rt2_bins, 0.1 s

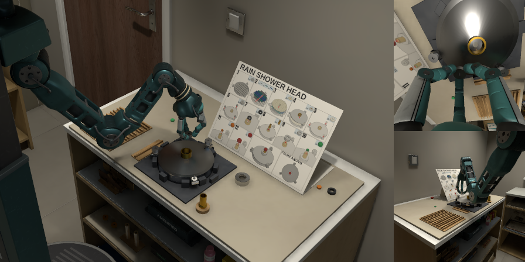R 427 -313 117, 5 -4 -100, -51 86 -6, 19, tips 0 -16 152, 16 9 152, -17 10 152. Base. Camera -702 -1066 1171, 67 43 -61, 56 -83 3

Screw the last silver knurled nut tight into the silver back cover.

0 114 116 128 127 128 119 249 128 128 128 128 128 128 128 128 128 128 128 128
